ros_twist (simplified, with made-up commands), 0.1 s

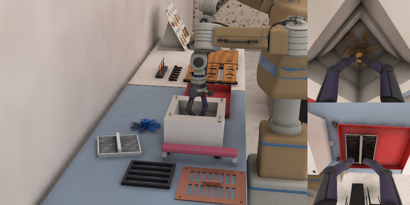R 335 -303 954, 0 0 -100, 0 -100 0, 22, tips 0 -20 146, 0 19 146. L 344 -5 860, 0 0 -100, 67 75 0, 9, tips 0 13 142, 0 -13 143. Base. Camera 219 1773 1576, 16 -93 -35, -99 -17 0

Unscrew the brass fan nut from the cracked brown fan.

right_twist: {linear: {x: 0.000, y: 0.000, z: 0.000}, angular: {x: 0.00, y: 0.00, z: 0.00}}
right_gripper: {position: 0.022}
right_thumb: {thumb_x: 0.000, thumb_y: 0.000, thumb_z: 0.000}
right_index: {index_x: 0.000, index_y: 0.000, index_z: 0.000}
left_twist: {linear: {x: 0.000, y: 0.000, z: 0.000}, angular: {x: -0.01, y: 0.01, z: 2.11}}
left_gripper: {position: 0.000}
left_thumb: {thumb_x: 0.000, thumb_y: 0.000, thumb_z: 0.000}
left_index: {index_x: 0.000, index_y: 0.000, index_z: 0.000}
cmd_vel: {linear: {x: 0.000, y: 0.000}, angular: {z: 0.00}}
